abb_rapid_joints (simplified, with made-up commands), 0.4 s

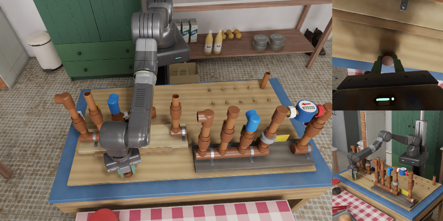R joints 19 80 24 0 76 -22, 755 -303 30, 0 0 -100, -6 100 0, 31. Torso joints 528. Base. Camera 1144 -236 763, -65 14 -75, 25 97 -3
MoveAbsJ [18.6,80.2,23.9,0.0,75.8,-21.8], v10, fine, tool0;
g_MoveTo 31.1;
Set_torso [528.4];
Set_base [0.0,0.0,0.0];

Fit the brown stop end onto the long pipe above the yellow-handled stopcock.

MoveAbsJ [18.6,77.5,24.2,0.0,78.2,-21.9], v100, fine, tool0;
g_MoveTo 21.7;
